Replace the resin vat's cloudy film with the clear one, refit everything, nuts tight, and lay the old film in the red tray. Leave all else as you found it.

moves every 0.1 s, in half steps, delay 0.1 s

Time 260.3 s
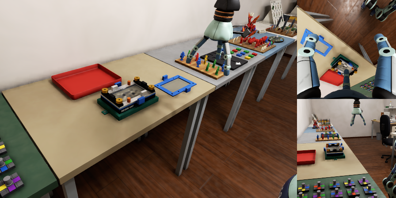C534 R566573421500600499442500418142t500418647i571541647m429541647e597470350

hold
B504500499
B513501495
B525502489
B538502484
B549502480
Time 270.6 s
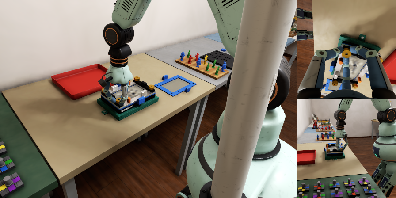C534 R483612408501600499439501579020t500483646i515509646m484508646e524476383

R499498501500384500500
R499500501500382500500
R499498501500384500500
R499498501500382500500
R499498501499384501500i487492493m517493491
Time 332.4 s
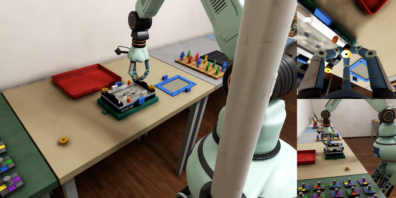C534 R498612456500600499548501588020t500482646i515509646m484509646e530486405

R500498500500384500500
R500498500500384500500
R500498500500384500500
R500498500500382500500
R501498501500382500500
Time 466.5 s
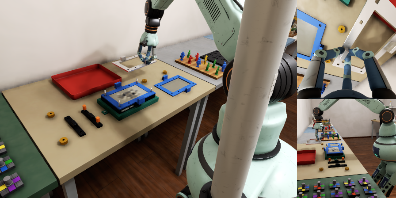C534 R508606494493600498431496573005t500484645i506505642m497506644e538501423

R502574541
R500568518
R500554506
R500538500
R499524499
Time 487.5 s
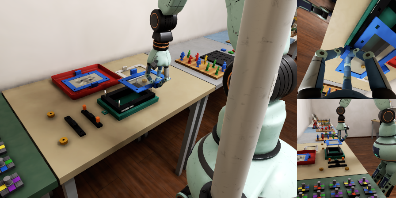C534 R517604430502600500431501572006t500486645i505507642m494507642e542470387

R458500468
R478500482
hold
R501500501499500501500
hold
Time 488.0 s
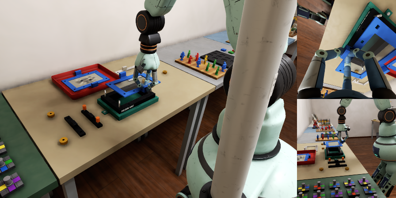C534 R508604422501600499431501572006t500486645i505507642m494507642e539470384

hold
hold
hold
R489500491501500501500
R478502482503498503500
R479510479504498502500
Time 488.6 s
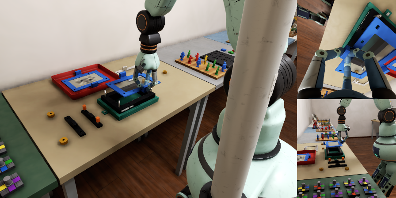C534 R507604422501600499431501572006t500486645i505507642m494507642e539470384

R483516483504498502500
R491514492
R499508499
R500506500
R500508500
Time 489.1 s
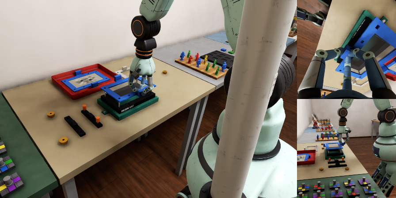C534 R503607419500600501430499571006t500486645i505507642m494507642e536471384

R500508500
R500508500
hold
R500502500i476481477
hold
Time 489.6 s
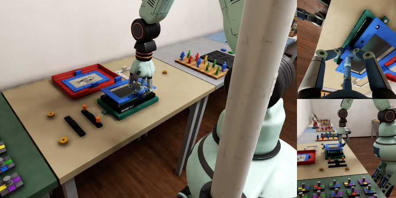C534 R503609419500600501430499571006t500486645i505507642m494507642e535472385

hold
hold
R500508500
R500518500
R500524500
R500522500
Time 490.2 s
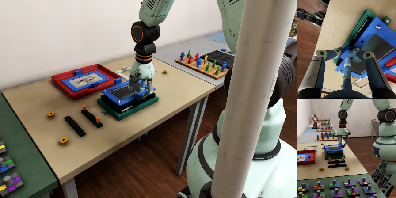C534 R503612419500600501430499571006t500486645i505507642m495507642e534473386

R500518500
R500514500
R500508500
hold
hold
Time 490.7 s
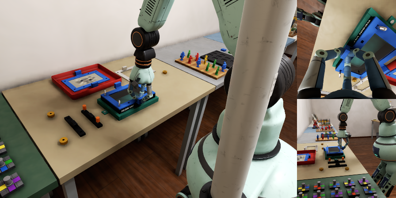C534 R503616419500600501430499571006t500486645i505507642m494507642e531475389

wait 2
Rt500514493i487489490m513490490
Rt500499500i499500500m501500500
Rt500498500i502501500m498501500
Rt500497500i503502500m497502500
hold
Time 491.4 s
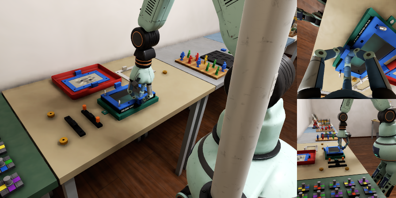C534 R503616419500600501430499571011t500482645i507509643m493509643e531475389

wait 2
Rt500499500i505501501m495501501
Rt500498501i508501503m493501503
Rt500497501i508501503m492501503
Ri506501502
Ri504501501m496501501
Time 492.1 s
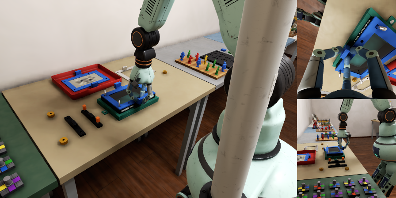C534 R503616419500600502430499571022t500480646i515510645m485510645e531475389

hold
hold
R500486500t500496501i504502501m496502501
R500472503i505502501
R502462514t500497500i503501500
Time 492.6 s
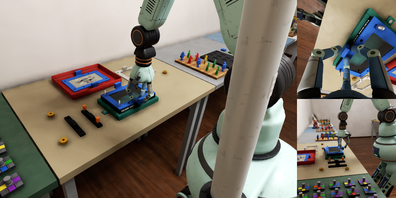C534 R503614419500600502430499571031t500476647i520512646m480512646e532474388

R504460534499500499500
R503472564
R504484592
R505494605
R506498609
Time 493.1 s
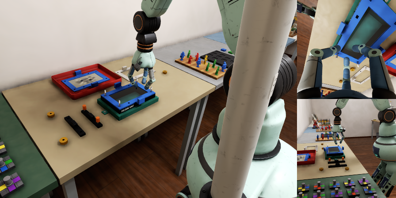C534 R504606435500600501430500571035t500474646i522512646m478513647e536473390

R505500608
R506500607
R508502611500500500500
R506502609
R505500611
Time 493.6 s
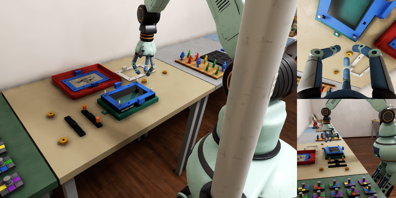C534 R506606465500600499430500571035t500474646i522512646m478513647e535484405

R506500607501502499500
R506502607
R505508605
R506526597
R504544582500500500500
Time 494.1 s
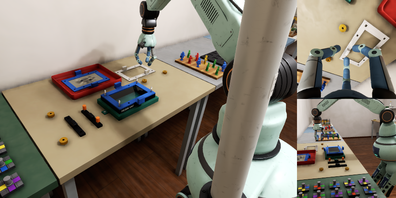C534 R508608495501600499430501572035t500474646i522512646m478513647e535501422

R501552552
R499550523
R500530506
hold
R500500500
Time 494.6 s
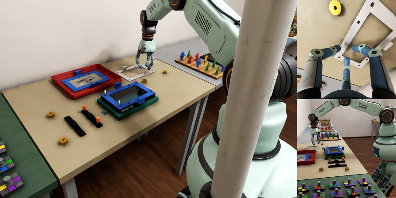C534 R508619504501600499430501572035t500474646i522512646m478513647e535518431

hold
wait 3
R501516501
R501530501500498500500
R501534501
R500528500
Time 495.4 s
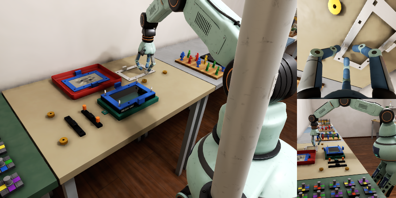C534 R509622504501600499430501571035t500474646i522512646m478513647e535520432

R500518500
hold
hold
hold
Rt500505500i496498500m504497500
hold
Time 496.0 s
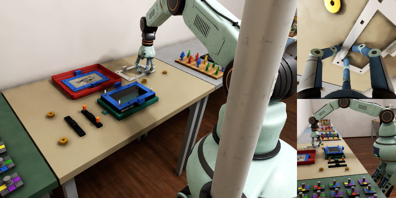C534 R509626505501600499430501571035t500475646i522512646m478513647e534522432

Rt500505500i496498500m505497500
Rt500505500i496498500m505497500
Rt500504500i496498500m505497500
Rt500499500i496498500m505497500
Ri496498500m506496499
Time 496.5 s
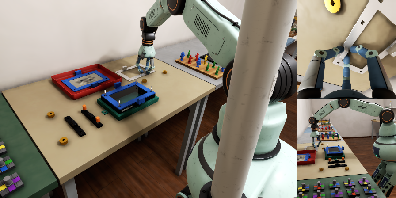C534 R509626505501600499430501571021t500481647i516509647m485509648e534522432

Ri496497500m506496499
Ri496497500m501499499
Ri496497500
Ri495497500
Ri495496500
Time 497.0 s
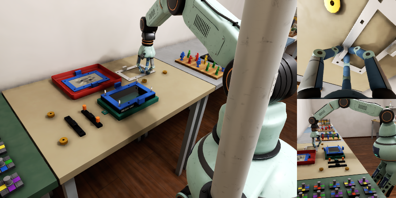C534 R508626505501600499430501571017t500479647i511507648m488508647e534522432

Ri494496499
Ri494495499
Rt500515494i482488487m516490490
Rt500528485i469480470m531482475
Rt500536475i463475454m536479462
